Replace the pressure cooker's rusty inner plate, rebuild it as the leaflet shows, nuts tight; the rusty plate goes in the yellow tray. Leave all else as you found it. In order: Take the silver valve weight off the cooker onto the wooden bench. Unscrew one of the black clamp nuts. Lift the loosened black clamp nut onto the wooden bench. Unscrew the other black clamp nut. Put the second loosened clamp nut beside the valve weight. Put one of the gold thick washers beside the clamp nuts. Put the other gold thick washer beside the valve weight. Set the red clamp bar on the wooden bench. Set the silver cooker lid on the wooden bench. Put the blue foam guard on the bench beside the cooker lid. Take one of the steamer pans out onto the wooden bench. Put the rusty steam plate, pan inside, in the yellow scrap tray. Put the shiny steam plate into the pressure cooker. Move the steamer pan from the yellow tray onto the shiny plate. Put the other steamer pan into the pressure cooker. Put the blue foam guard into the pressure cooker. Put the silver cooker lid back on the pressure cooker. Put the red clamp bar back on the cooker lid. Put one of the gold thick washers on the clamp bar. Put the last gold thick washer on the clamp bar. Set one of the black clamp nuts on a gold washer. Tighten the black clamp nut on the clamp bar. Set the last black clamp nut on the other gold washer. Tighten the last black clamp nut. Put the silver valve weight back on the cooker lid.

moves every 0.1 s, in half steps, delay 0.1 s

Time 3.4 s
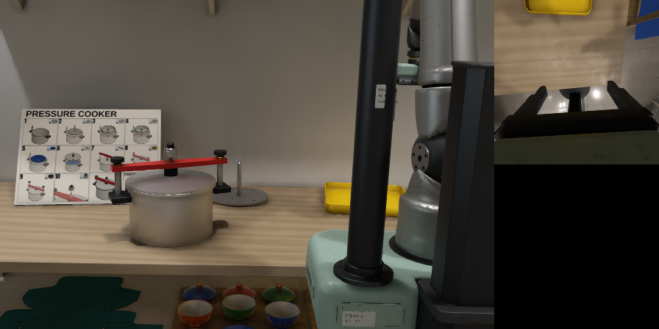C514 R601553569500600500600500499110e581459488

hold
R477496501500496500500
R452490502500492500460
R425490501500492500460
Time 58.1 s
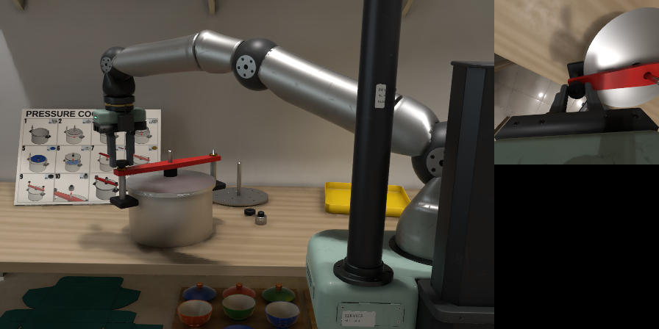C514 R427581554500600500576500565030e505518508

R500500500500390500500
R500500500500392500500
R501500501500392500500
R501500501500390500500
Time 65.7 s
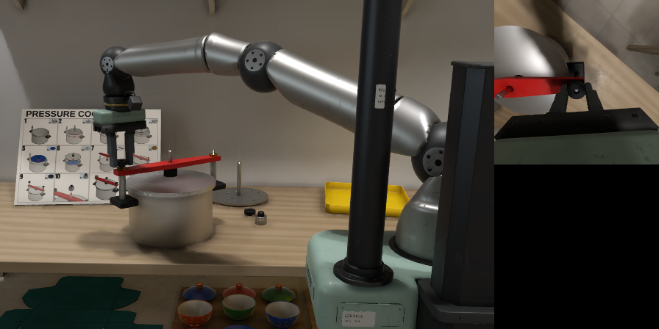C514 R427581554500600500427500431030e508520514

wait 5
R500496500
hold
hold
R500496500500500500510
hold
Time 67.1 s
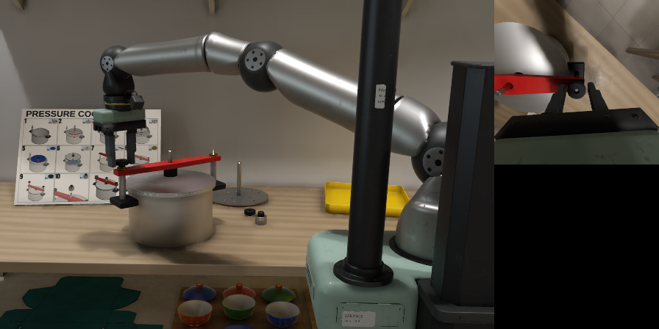C514 R427580554500600500426500432040e508520514

R500500500500606500500
R500500500500616500500
R500500500500616500500
R501500499500616500500
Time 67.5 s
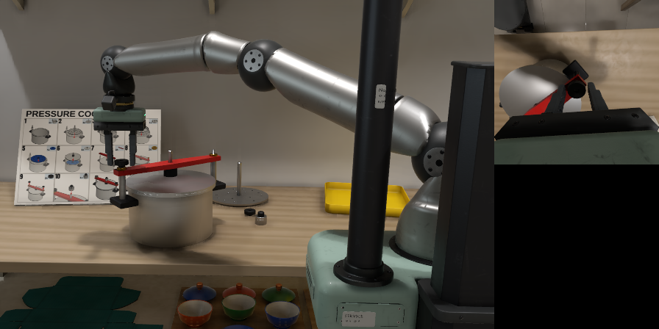C514 R427580554500600500400500505040e508519513

R501500499500618500500
R500500500500618500500
R500500500500616500500
R500500500500616500500
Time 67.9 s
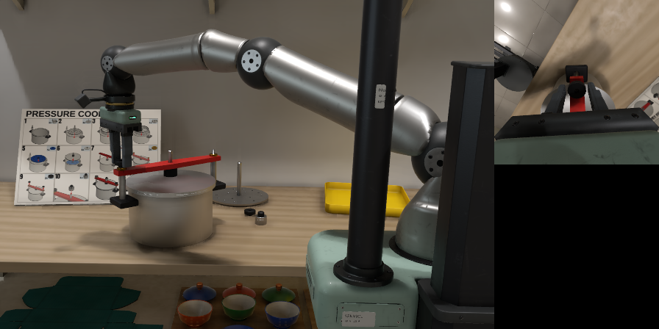C514 R427580554500600500441500581040e507518511

R500500500500616500500
R500500500500616500500
R500500500500616500500
R500500500500616500500
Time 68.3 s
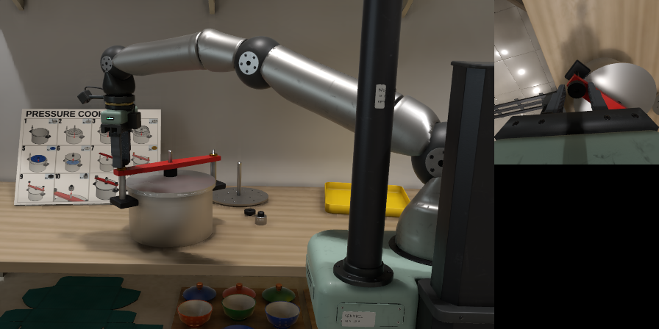C514 R427580554500600500526500597040e506518509

R500500500499618501500
R500500500499618501500
R500500500500616500500
R500502500500616500500
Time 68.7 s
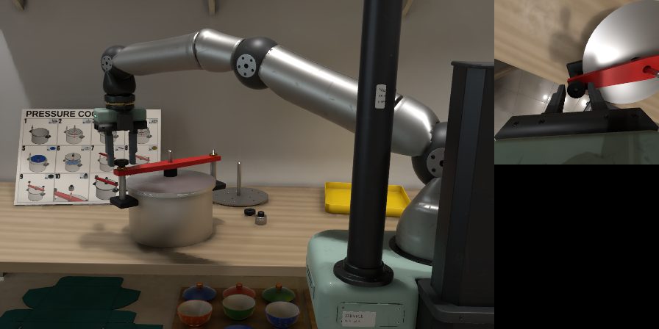C514 R427580554500600500592500540040e505518508

R500500500500616500500
R500498500500616500500
R499500499500616500500
R500502500499618501500
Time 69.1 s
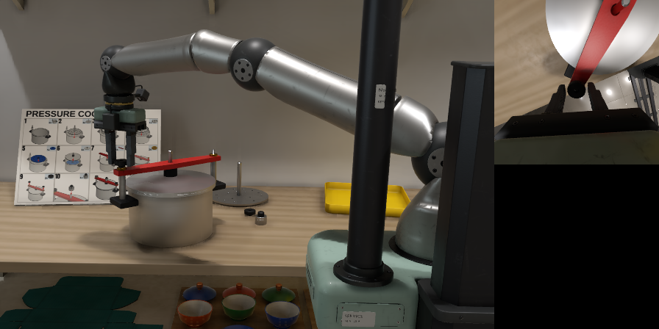C514 R427580554500600500589500454040e504518506

R500502500499618501500
R500500500500616500500
R500500500500590500482
R500500500500542500500
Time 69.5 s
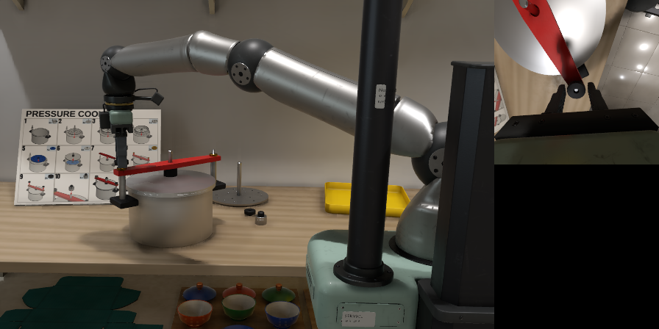C514 R427580554500600500522500403037e503519504

hold
hold
R501500499500474500500
R501500499500426500500
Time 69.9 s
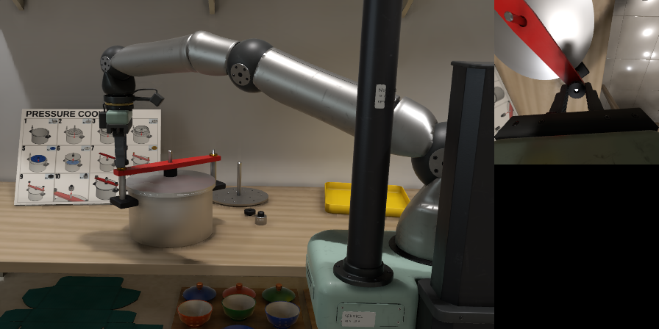C514 R427580554500600500515500401030e503519504

R500500500500392500500
R501500501500382500500
R501500501500382500500e500500503
R500500500501384499500
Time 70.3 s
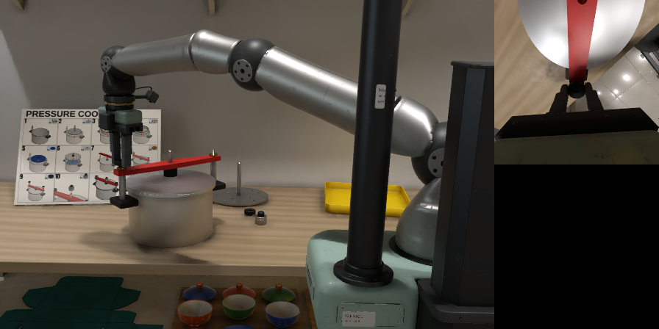C514 R427580554500600500581500441030e504518505

R500500500501384499500
R500500500500384500500
R500500500500384500500
R500500500500382500500
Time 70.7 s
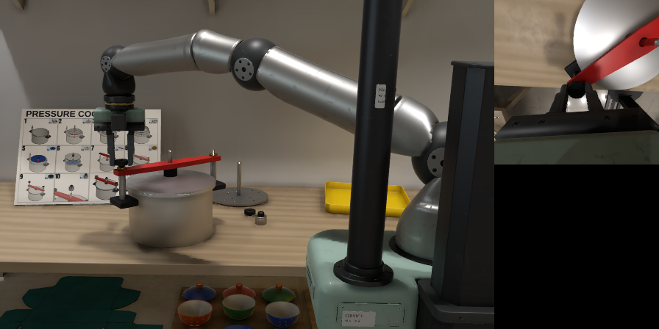C514 R427580554500600500597500525030e504518506

R500500500500382500500
R500500500500384500500
R500500500500384500500
R500500500500384500500
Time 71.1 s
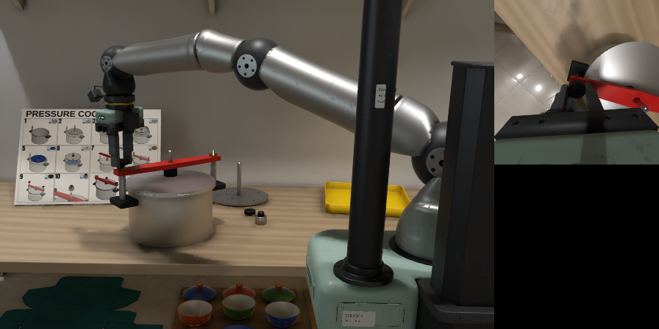C514 R427580554500600500541500591030e505518508

R500500500500382500500
R500500500500382500500
R500500500500382500500
R500500500500382500500
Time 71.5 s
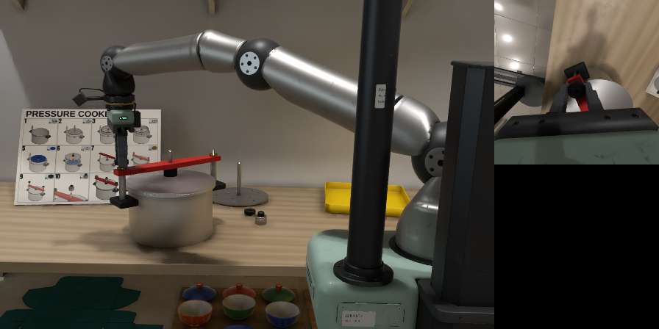C514 R427580554500600500454500589030e506518510

R500500500500384500500
R500500500500384500500
R500500500500382500500
R500500500500382500500
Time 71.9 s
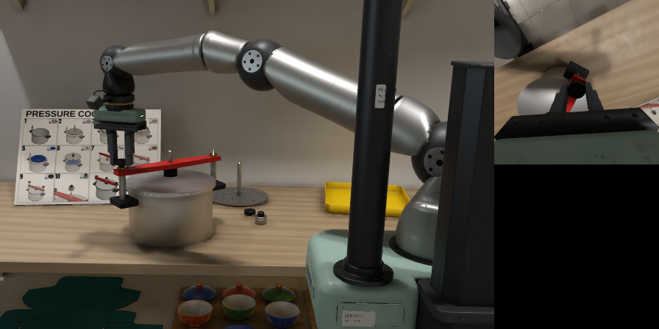C514 R427580554500600500402500520030e507519512

R500500500500384500500
R501500499500384500500
R501500499500410500500
R501500499500456500500
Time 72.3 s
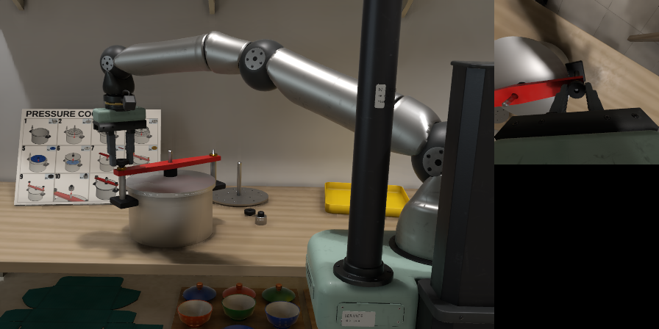C514 R427580554500600500421500438030e508519514

hold
hold
R500500500500500500500
hold
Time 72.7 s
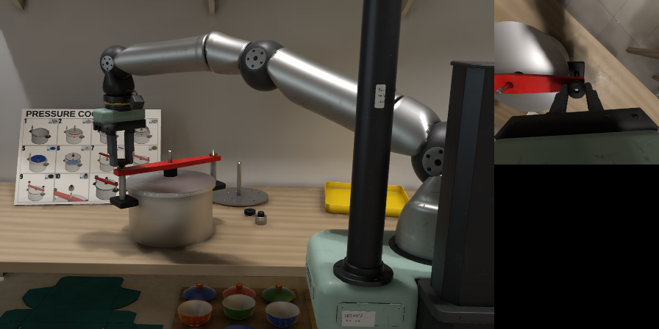C514 R427580554500600500429500430030e508519514

hold
hold
R500500500500500500510
hold
hold
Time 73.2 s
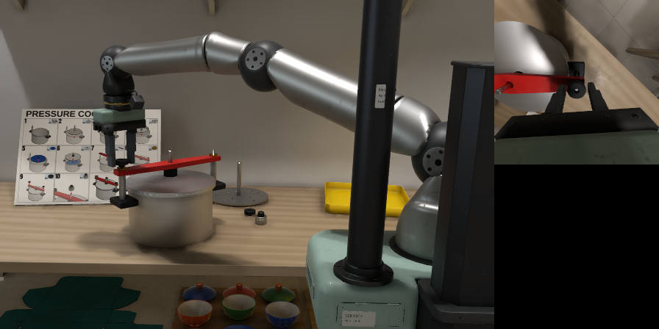C514 R427580554500600500429500430040e508519514

hold
R500500500500504500500
R501500499500542500500
R501498499499588501500
R500498500499612501500
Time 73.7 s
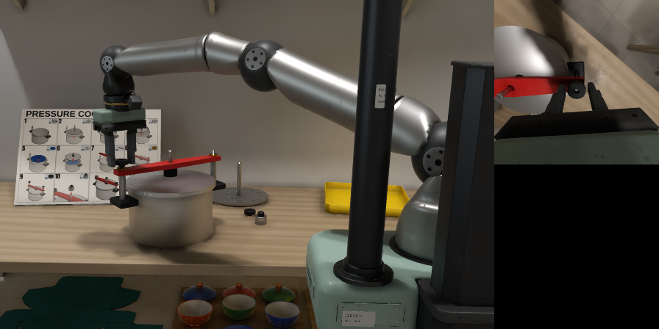C514 R427580554500600500420500440040e508519514

R500500500500616500500
R499502499500616500500
R500500497500618500500
R500500500500618500500
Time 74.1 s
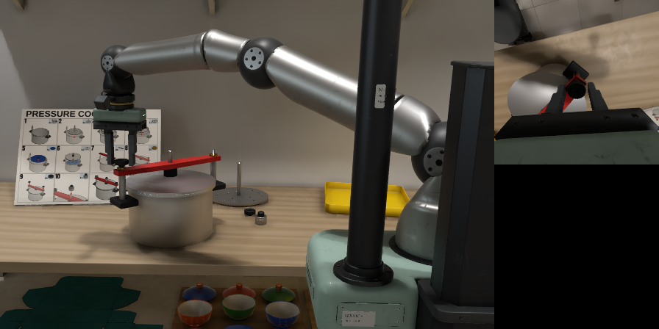C514 R427580554500600500402500522040e508518512

R500500500500616500500
R500500500500616500500
R500500500500616500500
R501500501499616499500
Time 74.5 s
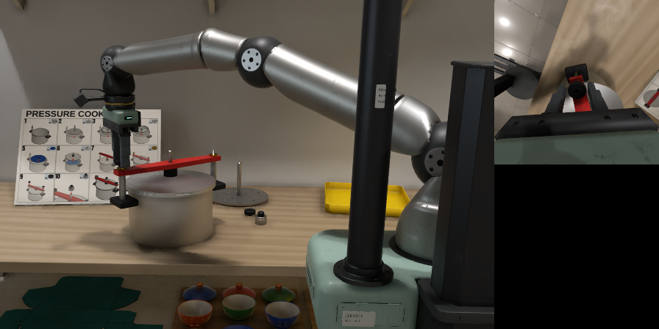C514 R427580554500600500456499590040e507517510

R500500500500616500500
R500500500500616500500
R500500500499618501500
R500500500499618501500
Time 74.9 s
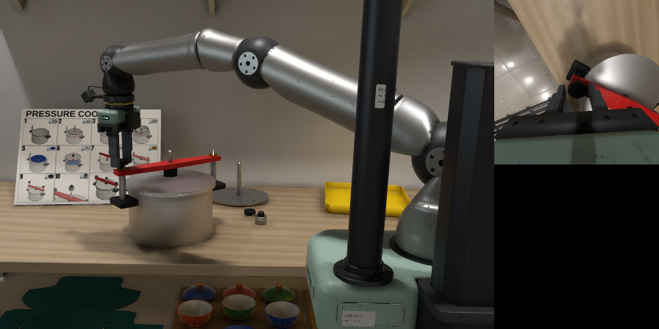C514 R427580554500600500543500591040e506518509

R499500499500616500500
R500500500500616500500
R501500501500616500500
R500500500500616500500
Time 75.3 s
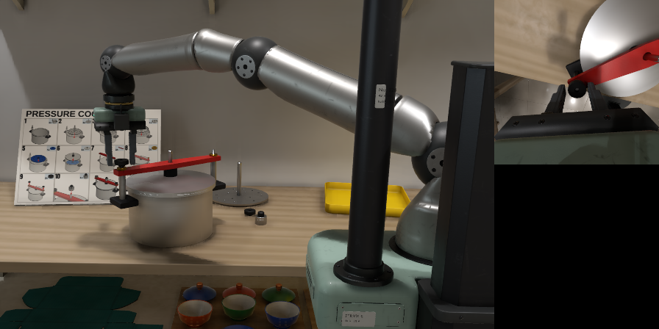C514 R427580554500600500597500523040e505518507

R499500499500616500500
R500500500500616500500
R500500500500616500500
R500502500500616500500
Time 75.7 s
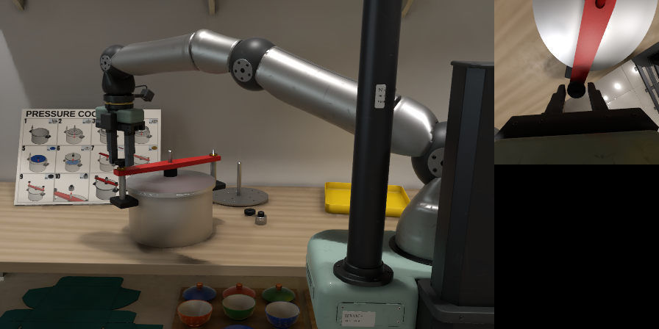C514 R427580554500600500579500439040e504518505

R500502500500614500482
R500500500500578500500
R500500500500530500500
hold
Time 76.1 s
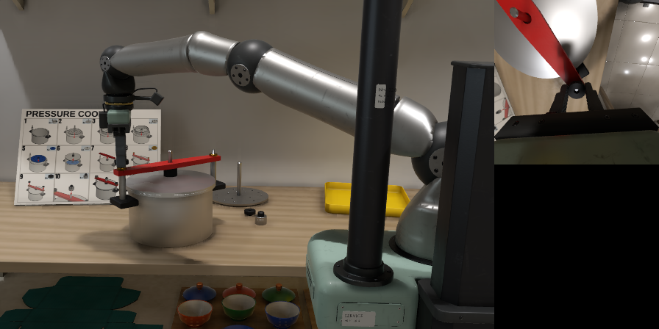C514 R427580554500600500514500401030e503519504

R500498500500496500500
R500498500500460500491
R500498500500414500500
R500498500500390500500
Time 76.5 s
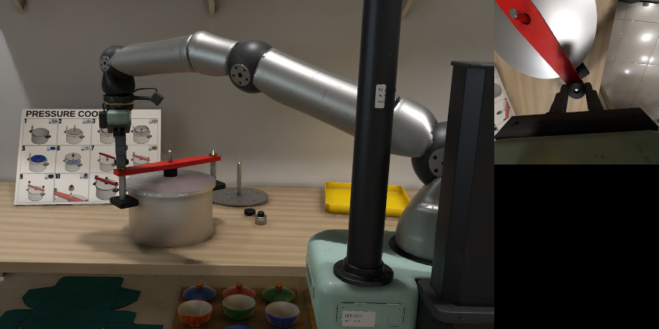C514 R427580554500600500525500403030e503519504

R500498500500382500500
R500498500500382500500
R500498500500384500500
R500498500500384500500
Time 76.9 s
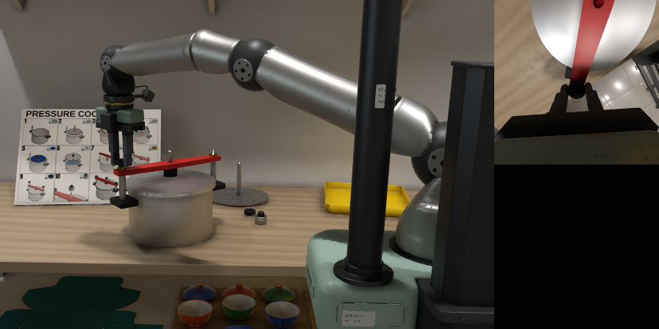C514 R427580554500600500590500456030e504518506

R500498500500384500500
R500498500500382500500
R500498500500382500500
R500498500500384500500
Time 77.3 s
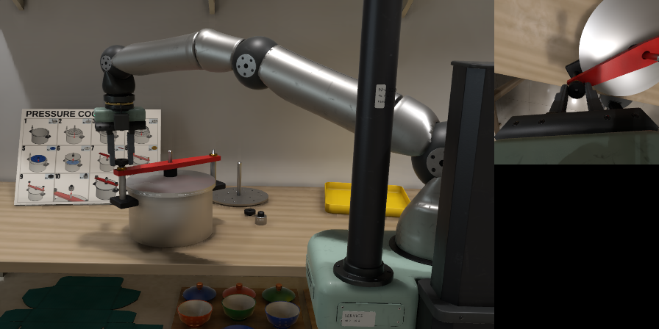C514 R427580554500600500591500542030e505518508

R500498500500384500500
R500498500500382500500
R500498500500382500500
R500498500500384500500
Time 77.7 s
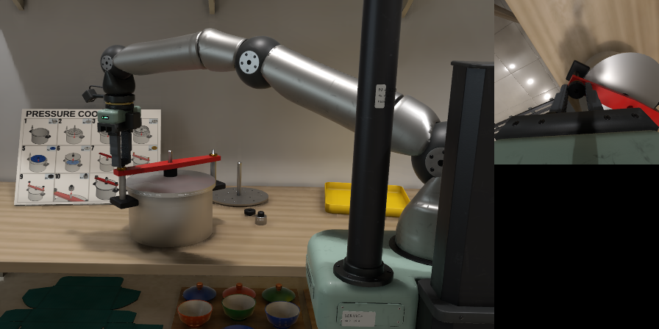C514 R427580554500600500524500597030e506518510

R500498500500384500500
R500498500500382500500
R500498500500382500500
R500498500500384500500
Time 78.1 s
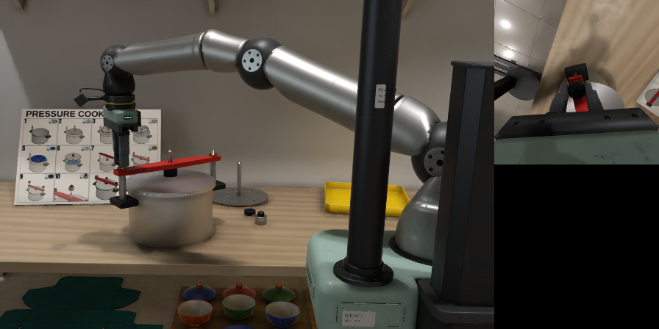C514 R427580554500600500439500579030e507518512

R500498500500384500500
R500498500500384500500
R500498500500384500500
R500498500501382501500
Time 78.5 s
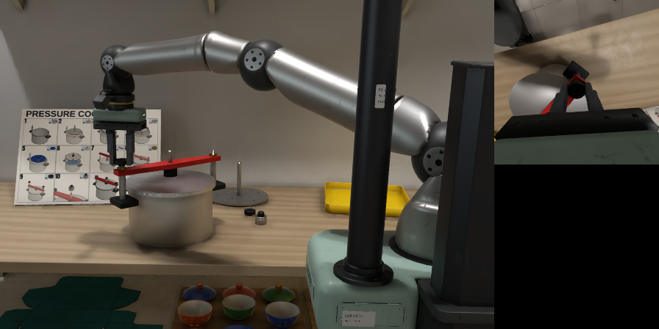C514 R427580554500600500400500503030e508519514

R500498500501386501500
R500498500500422500500
R500498500500470500500
hold
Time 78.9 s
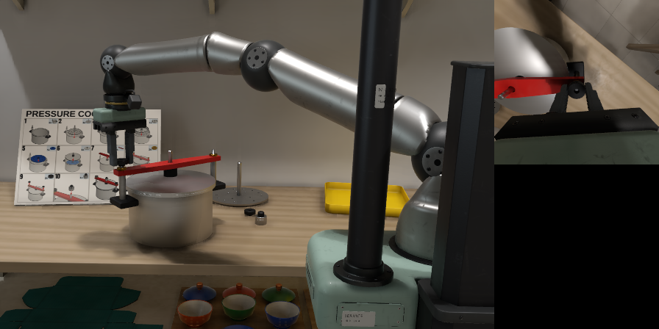C514 R427580554500600500426500432030e509520515

hold
R500498500500500500510
hold
hold
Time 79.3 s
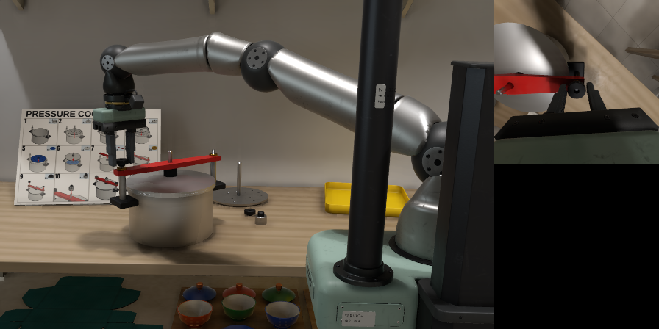C514 R427579554500600500428500431040e509520515

hold
R500502500500518500500e498496493
R500502500500564500500
R499500499500602500500
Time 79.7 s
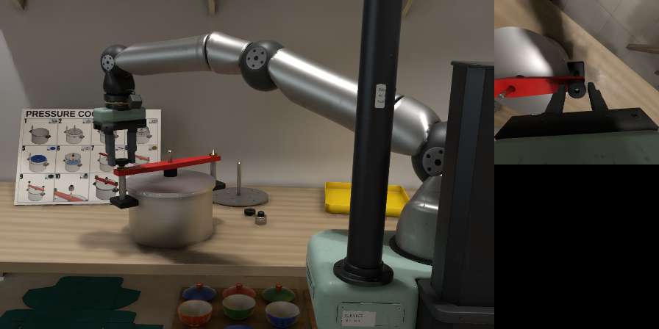C514 R427580554500600500420500440040e509519514

R500500500500616500500
R500500500500616500500
R501500499500616500500
R500500500500616500500
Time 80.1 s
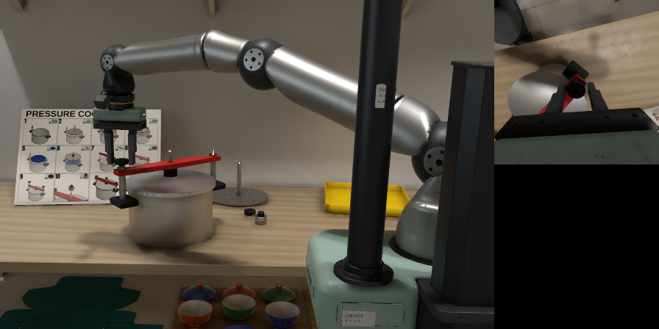C514 R427580554500600500403500522040e508518513

R501500501500616500500
R500500500500618500500
R500500500500618500500
R500500500500616500500
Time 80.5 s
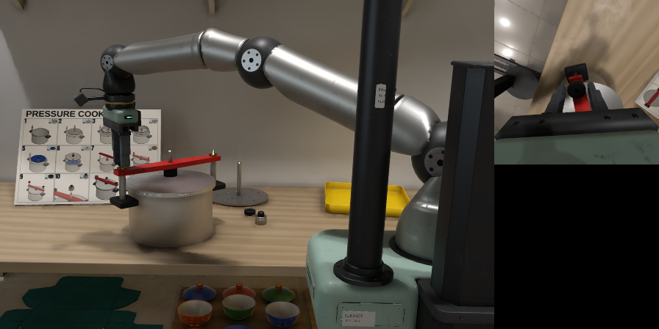C514 R427579554500600500457500590040e507518511

R500500500500616500500
R500500500500616500500
R500500500500618500500
R500500500499618501500
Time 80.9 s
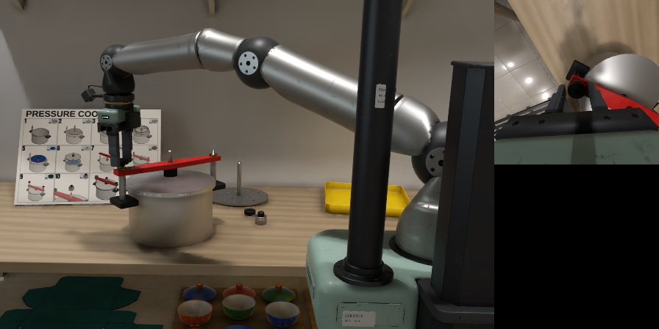C514 R427580554500600500543500590040e506518509

R500500500499616501500
R500500500500616500500
R500500500500616500500
R500500500500616500500
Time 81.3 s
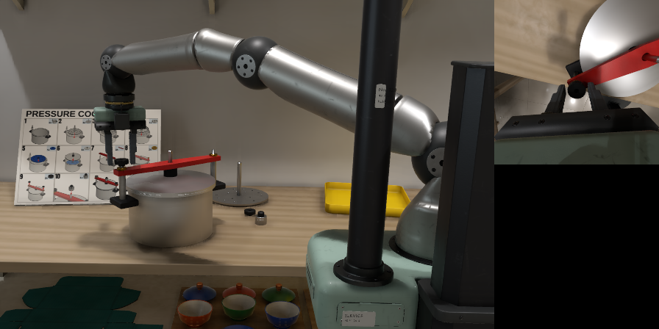C514 R427580554500600500597500523040e505518507

R500500500500616500500
R499502499500618500500
R501500499499618501500
R500500500499616501500
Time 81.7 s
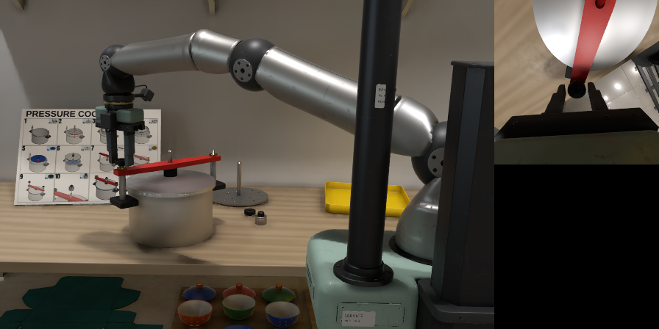C514 R427580554500600500579500439040e504518506

R500500500500616500500
R500500500500598500482
R500500500500552500500
R500500500500516500500
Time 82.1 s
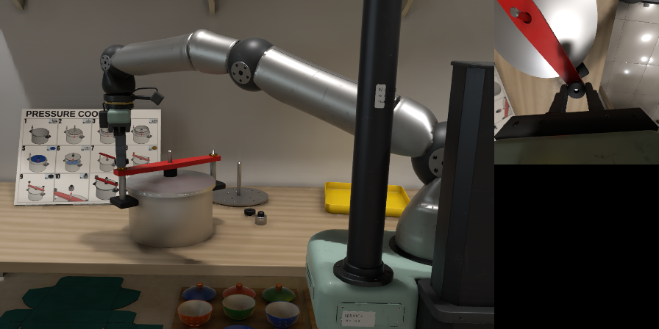C514 R427580554500600500515500401030e503518504

R500500500500502500500
R500500500500480500500
R500500500500436500500
R500500500500400500500
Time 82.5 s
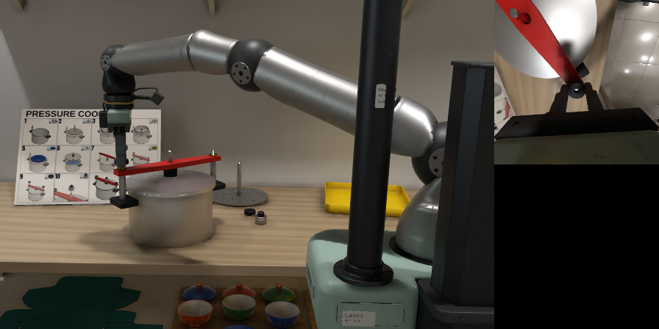C514 R427580554500600500524500403030e503518504

R500500500500388500500
R500500500500386500500
R500500500500386500500
R500500500500386500500
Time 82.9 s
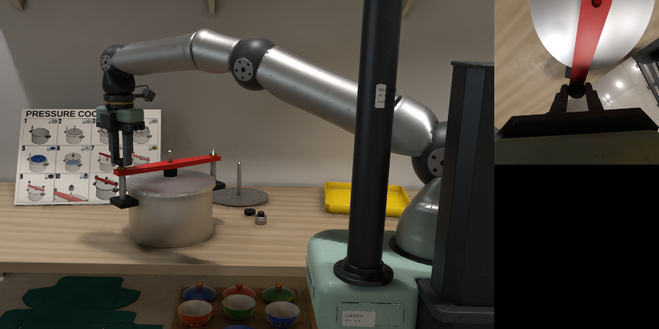C514 R427580554500600500589500454030e504518506

R500500500500386500500
R500500500500386500500
R500500500500386500500
R500500500500386500500
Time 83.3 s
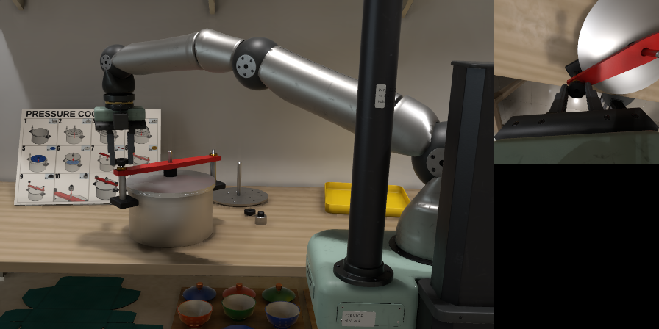C514 R427580554500600500592500539030e505518508

R500500500500386500500
R500500500500386500500e501498501
R500500500500386500500
R500500500500386500500
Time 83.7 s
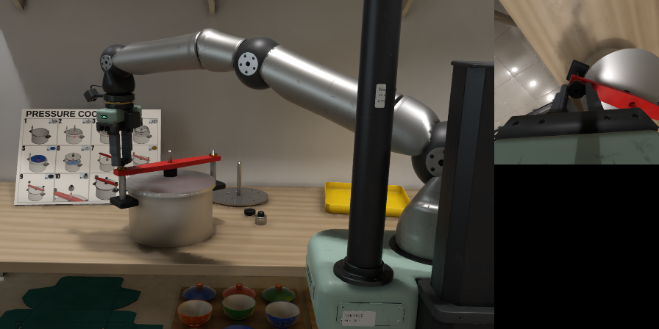C514 R427579554500600500530500595030e506518509

R500500500500384500500
R500500500500386500500
R500500500500386500500
R500500500500386500500
